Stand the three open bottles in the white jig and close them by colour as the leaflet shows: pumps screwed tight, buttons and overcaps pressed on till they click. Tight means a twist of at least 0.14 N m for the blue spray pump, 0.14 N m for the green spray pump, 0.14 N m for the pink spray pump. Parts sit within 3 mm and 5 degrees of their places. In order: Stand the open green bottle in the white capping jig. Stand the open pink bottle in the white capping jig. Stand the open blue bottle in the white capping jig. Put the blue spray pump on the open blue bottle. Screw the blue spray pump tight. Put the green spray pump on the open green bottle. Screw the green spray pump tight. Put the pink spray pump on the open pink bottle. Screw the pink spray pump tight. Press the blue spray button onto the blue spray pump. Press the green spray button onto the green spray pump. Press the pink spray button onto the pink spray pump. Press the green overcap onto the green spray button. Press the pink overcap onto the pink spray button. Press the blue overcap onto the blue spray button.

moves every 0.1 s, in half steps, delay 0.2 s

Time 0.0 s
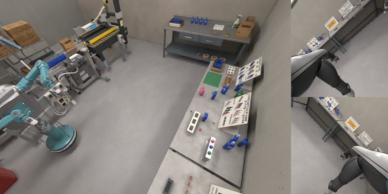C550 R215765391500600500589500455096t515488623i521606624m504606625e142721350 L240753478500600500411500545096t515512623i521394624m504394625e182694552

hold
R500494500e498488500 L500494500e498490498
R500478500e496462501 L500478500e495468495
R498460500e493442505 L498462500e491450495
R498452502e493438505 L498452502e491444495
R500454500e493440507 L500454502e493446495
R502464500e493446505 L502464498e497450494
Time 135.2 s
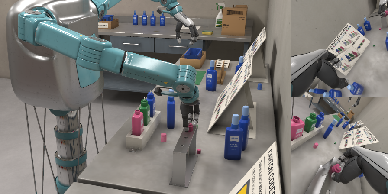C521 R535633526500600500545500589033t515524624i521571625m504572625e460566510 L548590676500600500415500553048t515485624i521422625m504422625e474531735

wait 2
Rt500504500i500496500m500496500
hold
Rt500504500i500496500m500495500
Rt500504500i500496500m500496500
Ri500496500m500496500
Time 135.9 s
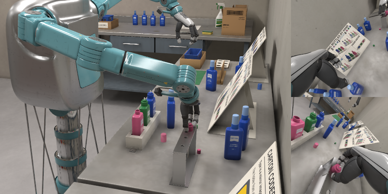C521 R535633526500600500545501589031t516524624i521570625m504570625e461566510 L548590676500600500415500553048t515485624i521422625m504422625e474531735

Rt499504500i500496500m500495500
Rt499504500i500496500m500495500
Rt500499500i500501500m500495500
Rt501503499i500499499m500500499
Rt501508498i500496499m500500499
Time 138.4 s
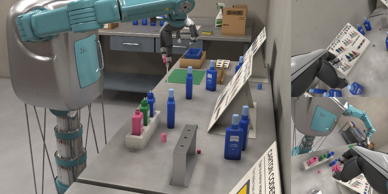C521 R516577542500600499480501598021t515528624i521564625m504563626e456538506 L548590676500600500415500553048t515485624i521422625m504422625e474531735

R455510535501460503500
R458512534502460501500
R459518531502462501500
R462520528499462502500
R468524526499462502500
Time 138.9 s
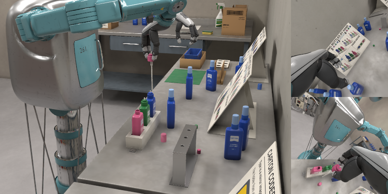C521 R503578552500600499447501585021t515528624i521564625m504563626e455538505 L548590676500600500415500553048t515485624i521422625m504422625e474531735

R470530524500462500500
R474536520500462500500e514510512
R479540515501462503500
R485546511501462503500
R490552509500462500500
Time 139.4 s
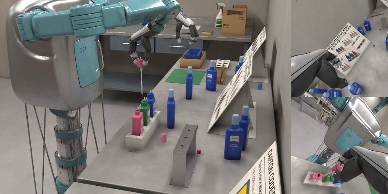C521 R494586558500600499421501561021t515528624i521564625m504563626e458541508 L548590676500600500415500553048t515485624i521422625m504422625e474530735

R493550506500470500500
R497544503500484500500
R498532499500494500500
R501516498
hold
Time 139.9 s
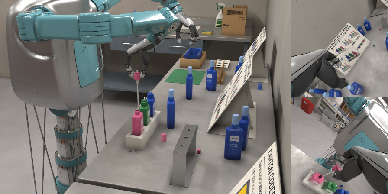C521 R491598560499600499407500537021t515528624i521564625m504563626e462548511 L548590676500600500415500553048t515485624i521422625m504422625e474530735

hold
hold
R496506500
R492514499e494498493
R494530500
R498546499
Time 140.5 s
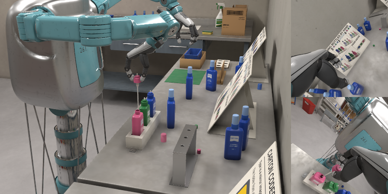C521 R491601560499600500407500536021t515528624i521564625m504563626e462549511 L548590676500600500415500553048t515485624i521422625m504422625e474530735

R502572501
R503588499
R503590499e505542509
R502580501e506534511
R500558500
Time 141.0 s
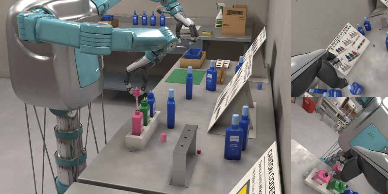C521 R491616560499600499407499536021t515528624i521564625m504563626e463556511 L548590676500600500415500553048t515485624i521422625m504422625e474531735

R500536500
R501522498
R500516500
hold
hold
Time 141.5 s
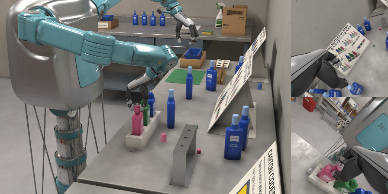C521 R491630560499600500407499536021t515528624i521564625m504563626e463563513 L548590676500600500415500553048t515485624i521422625m504422625e474531735

R498504499499546497500
R498504499499594497500e449502440
R499504497500614500500
R499504497502616501500e423494429
R498504499502616501500
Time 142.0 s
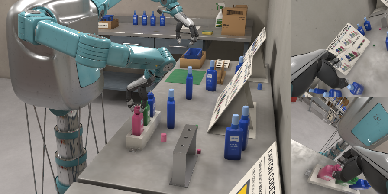C521 R491630560500600499423501564020t515528624i521564625m504563625e458564507 L548590676500600500415500553048t515485624i521422625m504422625e474531735

R498502499500612500500
R499502497501600498500e437480459
R501504498501586498500e454466470
R501504498503578499500
R498504499502572501500
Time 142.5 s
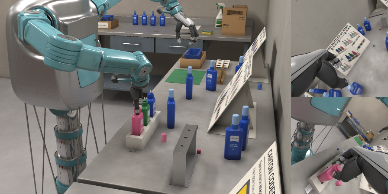C521 R491631560500600498512502599020t514529624i521564625m504563626e440560492 L548590676500600500415500553048t515485624i521422625m504422625e474531735

R496502498502568501500e483490493
R498504499500564500500
R497504501500568500500
R498504499500582500500
R499504497500592500500m500496498
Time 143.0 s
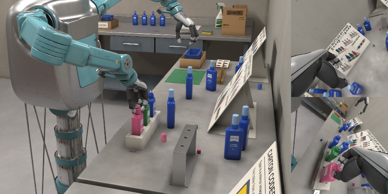C521 R491631560499600499569501573020t514529624i521564625m504564626e434556489 L548590676500600500415500553048t515485624i521422625m504422625e474530735

R501504498499602497500e535554525
R500504500499610497500
R500502500501616498500e577556560
R500502500500612500500
R500502500498574499500
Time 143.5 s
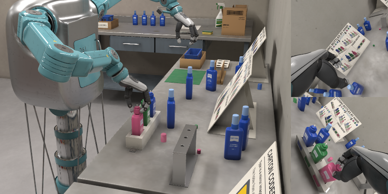C521 R491631560499600499600501497020t515529624i521564625m504563625e440570493 L548590676500600500415500553048t515485624i521422625m504422625e474531735

R498502499498530499500
R498502499498508499500
R498502499
hold
Rt501505499i500496499m500498499
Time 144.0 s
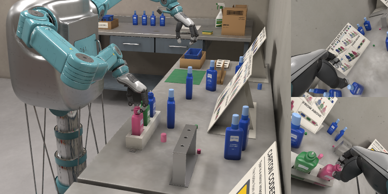C521 R491631560500600500584500446020t515529624i521564625m504563625e450577504 L548590676500600500415500553048t515485624i521422625m504422625e474531735

Rt500502500i500498500m500499500
R498502499499498502500t500499500i500501500m500501500
Rt500499500i500501500m500501500
R501502498500494500500t500498500i500502500m500502500
R501502498500458500500t500498500i500502500m500502500e474474470
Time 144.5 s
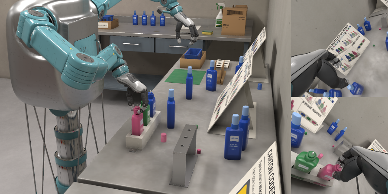C521 R491631560500600499584500446022t515528625i521565626m504564625e450577504 L548590676500600500415500553048t515485624i521422625m504422625e474531735

R501500498502414501500t500496500i500504500m500504500
R498498499502392501500m500504500
R498498499502386501500e426442443
R500498500502392501500
R502496501503402499500e474436478
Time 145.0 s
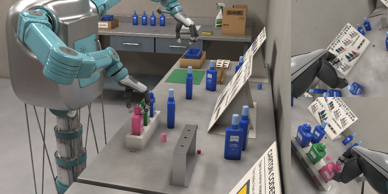C521 R491631560499600499600501494030t515524625i521570626m504568625e440570494 L548590675500600500415500553048t515485624i521422625m504422625e474531735

R500496500503414499500
R503496499503426499500
R503496499502436501500
R505498498502440501500
R505498498500438500500e518510510
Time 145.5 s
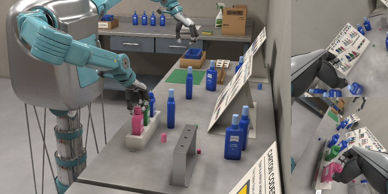C521 R490631560499600499566501575032t515523625i521570626m504570625e435555489 L548590676500600500415500553048t515485624i521422625m504422625e474531735

R502500501500432500500e512548507
R497500501502426501500
R497500501502416501500
R499498502502402501500
R501500503500390500500
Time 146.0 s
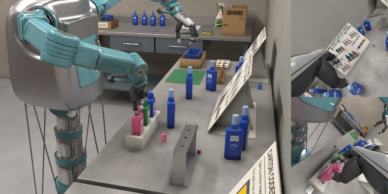C521 R491631559500600499510501599032t515523625i521570626m504570625e440558492 L548590675500600500415500553048t515485624i521422625m504422625e474531735

R501500503500386500500e577512565
R499500502500386500500
R500500500498386499500e572498576
R501502498497410501500
R501500498497454501500
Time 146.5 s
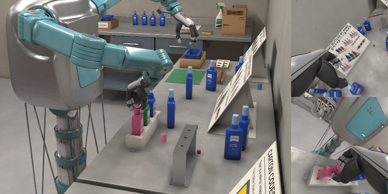C521 R491631560500600501422499562032t515523625i521570626m504570625e457563506 L548590676500600500415500553048t515485624i521422625m504422625e474530735

hold
hold
hold
Rt500507500i500494500m500495500
hold
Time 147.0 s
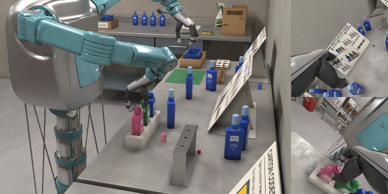C521 R491631560499600500407499536032t515523625i521570626m504570625e463563513 L548590675500600500415500553048t515485624i521422625m504422625e474530735

Rt500506500i500494500m500495500
Rt501500500i500498500m500495500
Rm500495500
Rt501508498i499495498m501499499
Rt501515496i499491497m501499498
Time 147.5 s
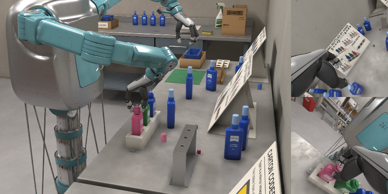C521 R491631560499600499407500536023t515526625i522565626m504563626e463563513 L548590676500600500415500553048t515485624i521422625m504422625e474530735

hold
R500500500500524500500m500497499
R500500500498570499500t501512497e463498454
R500500500499602497500
R501500498501612498500t502512497e430498430
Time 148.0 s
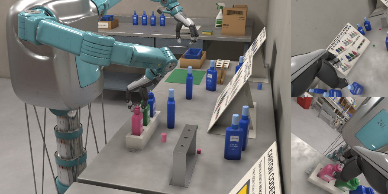C521 R491631560499600499412500548020t514529624i521564625m504564625e463563512 L548590676500600500415500553048t515485624i521422625m504422625e474530735

R501500498503614499500t503514496i500491497m500496498
R500500500501616498500t503516495i499490497m500495498e421484439
R500500500501606498500
R501500498501590498500i499490497e449468466
R501500498500578500500
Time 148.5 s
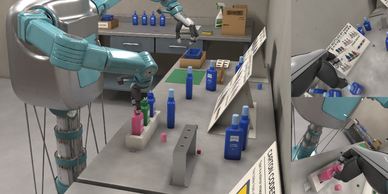C521 R491631560500600498495502600020t514529624i521564625m504564625e445561495 L548590676500600500415500553048t515485624i521422625m504422625e474530735

R501500498500572500500
R500500500501566498500e484472491
R497500501503562499500
R497500501502560501500
R500502500500568500500
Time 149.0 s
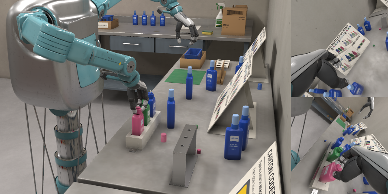C521 R491631560500600499559501581020t514529624i521564625m504564625e436554490 L548590676500600500415500553048t515485624i521422625m504422625e474531735

R501502498498580499500
R501500498498592499500t504516496i499489497e514550512
R501500498498604499500
R502502501499612497500e567554547
R500502500499616497500
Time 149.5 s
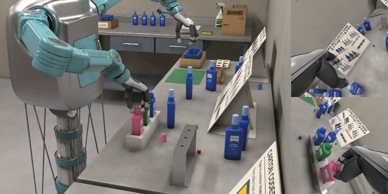C521 R491631560499600499597501523020t514529624i521564625m504564625e435563490 L548590676500600500415500553048t515485624i521422625m504422625e474530735

R500500500498604499500
R498500499497564501500e547530548
R498500499497524501500
hold
hold
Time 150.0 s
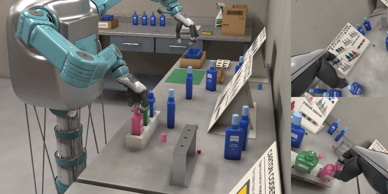C521 R491631560500600500585500447020t515529624i521564625m504564625e450576503 L548591676500600500415500553048t515485624i521422625m504422625e474531735

Rt502511497i499492498m500497499
R500502500t501503500i500498500m500499500
R500502500500498500500t500499500i500501500m500501500
R500502500500490500500t500499500i500501500m500501500
R498500499499452502500t500499500i500502500m500502500
R500500500501412503500t500498500i500502500m500503500e440454440
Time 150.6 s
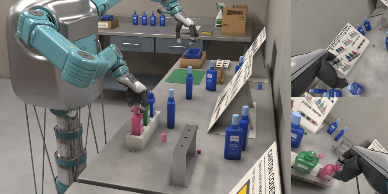C521 R491631560500600499585499447023t515528625i521566626m504565625e451576503 L548590676500600500415500553048t515485624i521422625m504422625e474531735

R499500497502390501500t500495500i500505500m500505500
R498500499502386501500t500496500i500503500
R498498499502392501500t500498500e449444466
R502498501502400501500e480430481
R502496501503414499500
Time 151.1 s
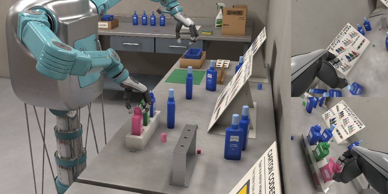C521 R490632560499600498596502527032t515523625i521570626m504570625e437566491 L548590675500600500415500553048t515485624i521422625m504422625e474531735

R502496501504432500500
R503498499502442501500
R504498500500446500500
R504500500500444500500e511510505
R500500500500436500500e504550502
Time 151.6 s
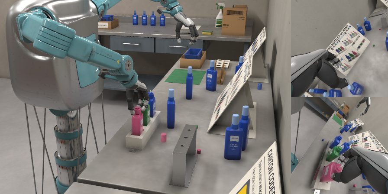C521 R491631560499600499558502581032t515523625i521570626m504570625e437551490 L548590675500600500415500553048t515485624i521422625m504422625e474531735

R498500499502430501500e507564505
R500500500502424501500
R499500502502408501500
R501500503500392500500
R501500503500386500500
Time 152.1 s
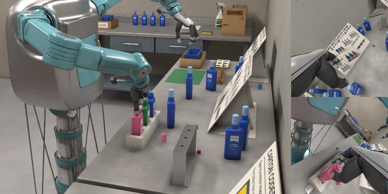C521 R491631559500600499499501600032t515523625i521570626m504570625e441560493 L548590675500600500415500553048t515485624i521422625m504422625e474531735

R499500502500386500500e579502570
R500500500498386499500
R501500498498400499500
R500500500497440501500
hold
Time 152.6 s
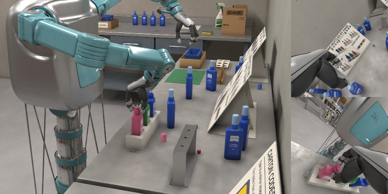C521 R491631560500600501419500559032t515523625i521570626m504570625e459563508 L548590676500600500415500553048t515485624i521422625m504422625e474531735

hold
hold
Rt501506499i500494499m501496500
Rt501507499i500493499m500495500
Rt500506500i500494500m500495500
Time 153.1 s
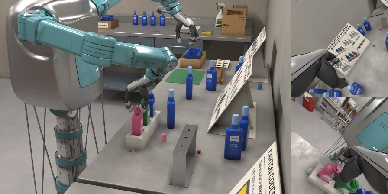C521 R491631560499600500407499536032t515523625i521570626m504570625e463563513 L548590675500600500415500553048t515485624i521422625m504422625e474531735

Rt500499500i499500500m500495500
Ri500501500m500495500
Rm500495500
Rt500502500i500499500m500500499
Rt501508499i500496499m500500499
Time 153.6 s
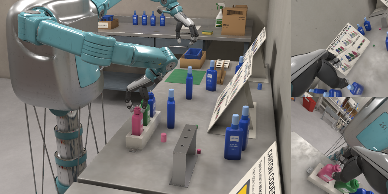C521 R491631560499600499407500536024t515525624i521566626m504562626e463563513 L548590676500600500415500553048t515485624i521422625m504422625e474531735

Rt501510498i500494499m500499499
Rm500497499
R501500498500514500500t501508498i499494498
R501500498500556500500t501509498i499493498m501496499e473496465
R500500500499594497500t501510498i499493498
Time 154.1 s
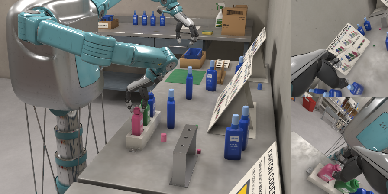C521 R491631560499600499407500537021t515528624i522565626m504562625e463563513 L548590676500600500415500553048t515485624i521422625m504422625e474531735

R499500497499610497500t502512497i500492498
R499500497500614500500t502514496m500496498e424496432
R498502499502616501500t502515496i499491497m500495498
R500502500503612499500t503515496e424478444
R498500499501596498500
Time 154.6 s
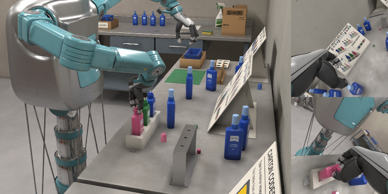C521 R491631560500600498459502591020t514528624i522564625m504562625e450563499 L548590675500600500415500553048t515485624i521422625m504422625e474531735

R499500497500582500500e462464476
R500502500500574500500
R498502499501568498500
R496500500501564498500e485488494
R497500501502562501500
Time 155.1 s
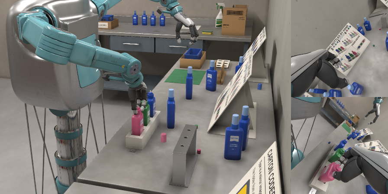C521 R491631560499600498547502588020t515528624i521564625m504562625e438555490 L548590676500600500415500553048t515485624i521422625m504422625e474531735

R497502501500566500500
R500502500498578499500
R500502500499590497500
R500502500501602498500e533554525
R500500500501610498500
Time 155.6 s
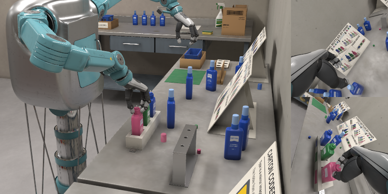C521 R491631560499600499590502543020t515528624i521564625m504562625e434560489 L548590676500600500415500553048t515485624i521422625m504422625e474530735

R500502500498614499500
R500502500498610499500e578554572
R499500502498572499500
R497500501497530501500
hold
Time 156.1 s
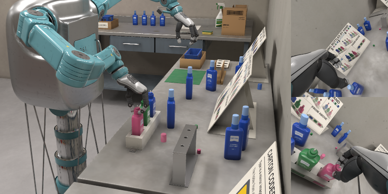C521 R491631560500600500587500451020t515528624i521564625m504562625e447575500 L548590676500600500415500553048t515485624i521422625m504422625e474530735

R498500499
Rt502512497i500492498m500497499
Rt501504499i500497499m500499499
R500500500500498500500t500499500i500501500m500501500
Rt500499500m500501500
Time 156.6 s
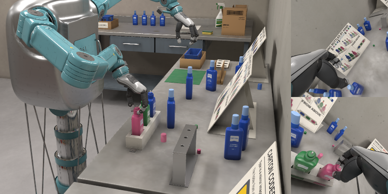C521 R491631560500600499584500445020t515528624i521564625m504562625e450576504 L548590676500600500415500553048t515485624i521422625m504422625e474530735

R500500500500494500500t500498500i500502500m500502500
R500500500500460500500t500498500i500502500m500502500
R500500500500420500500t500496500i500504500m500504500
R499500497500398500500t500497500e429446436
R498500499502394501500i500501500m500504500
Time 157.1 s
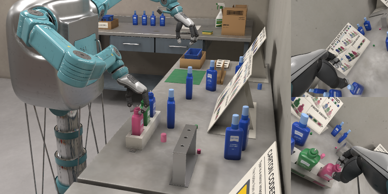C521 R491631560500600499590500456025t515526624i521567625m504564625e448575501 L548591676500600500415500553048t515485624i521422625m504422625e474531735

R500498500502394501500m500503500
R500498500502398501500
R500498500502412501500i500501500e493440491
R502498501503430499500e514434502
R503498499502438501500
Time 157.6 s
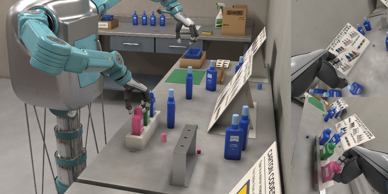C521 R490632560499600498585502553032t515523624i521569625m504570625e434562489 L548590676500600500415500553048t515485624i521422625m504422625e474531735

R503498499502442501500e525458513
R505498498500444500500e516500509
R502500501500444500500e506534502
R499500502502444501500e504546502
R498500499502434501500
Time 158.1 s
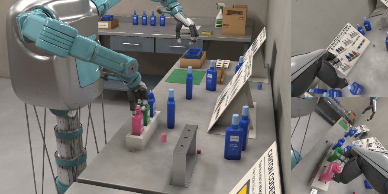C521 R491631560500600499544502590032t515523624i521570625m504570625e438551491 L548590676500600500415500553048t515485624i521422625m504422625e474530735

R500500500500416500500
R501498503500400500500
R501500503500394500500
R499500502500394500500e574508561
R499500502499394502500
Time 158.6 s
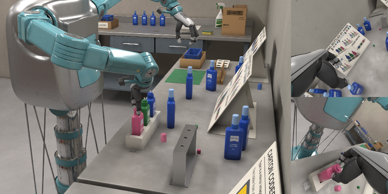C521 R491631560500600499473500596032t515523624i521570625m504570625e446561496 L548590676500600500415500553048t515485624i521422625m504422625e474531735

R500500500497394501500e567496569
R500502500498394499500
R501500498498412499500e544484555
R501500498498452499500
hold
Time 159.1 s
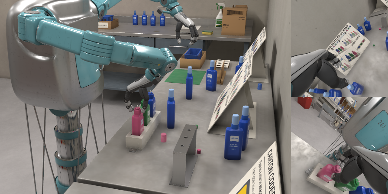C521 R491631560500600500409499541032t515523624i521570625m504570625e463562512 L548591676500600500415500553048t515485624i521422625m504422625e474531735

hold
hold
Rt500505500i500495500m500496500
hold
Rt500505500i500495500m500496500
